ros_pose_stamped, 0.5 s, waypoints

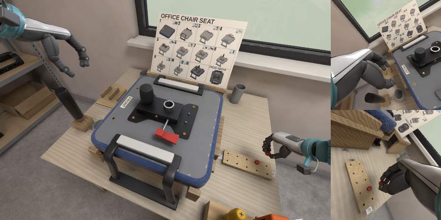R 341 -448 121, 0 0 -100, 100 5 0, 11, tips 15 33 125, 24 59 126, 7 59 125. L 552 189 419, -9 -20 -98, -92 39 0, 41, tips 15 -19 124, 23 -74 125, 6 -75 126. Base. Camera 151 -11 646, 66 -9 -75, -14 -99 0
right_pose: {position: {x: 0.3409, y: -0.4478, z: 0.1206}, orientation: {x: -0.689, y: -0.725, z: 0.000, w: 0.001}}
right_gripper: {position: 0.0107}
right_thumb: {thumb_x: 0.0149, thumb_y: 0.0333, thumb_z: 0.1246}
right_index: {index_x: 0.0241, index_y: 0.0594, index_z: 0.1256}
right_middle: {middle_x: 0.0067, middle_y: 0.0585, middle_z: 0.1253}
left_pose: {position: {x: 0.5517, y: 0.1890, z: 0.4194}, orientation: {x: 0.548, y: -0.829, z: 0.059, w: 0.094}}
left_gripper: {position: 0.0406}
left_thumb: {thumb_x: 0.0150, thumb_y: -0.0190, thumb_z: 0.1239}
left_index: {index_x: 0.0234, index_y: -0.0743, index_z: 0.1253}
left_middle: {middle_x: 0.0058, middle_y: -0.0748, middle_z: 0.1257}
base: {forward: 0.0000, left: 0.0000, turn_left: 0.000}

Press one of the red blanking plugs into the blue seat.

right_pose: {position: {x: 0.3860, y: -0.3651, z: 0.2045}, orientation: {x: -0.645, y: -0.764, z: -0.001, w: 0.002}}
right_gripper: {position: 0.0000}
right_thumb: {thumb_x: 0.0159, thumb_y: 0.0393, thumb_z: 0.1226}
right_index: {index_x: 0.0234, index_y: 0.0559, index_z: 0.1246}
right_middle: {middle_x: 0.0058, middle_y: 0.0556, middle_z: 0.1242}
left_pose: {position: {x: 0.5519, y: 0.1890, z: 0.4193}, orientation: {x: 0.548, y: -0.829, z: 0.059, w: 0.094}}
left_thumb: {thumb_x: 0.0154, thumb_y: -0.0193, thumb_z: 0.1239}
left_index: {index_x: 0.0234, index_y: -0.0742, index_z: 0.1253}
left_middle: {middle_x: 0.0058, middle_y: -0.0747, middle_z: 0.1257}
base: {forward: -0.0002, left: -0.0001, turn_left: 0.000}
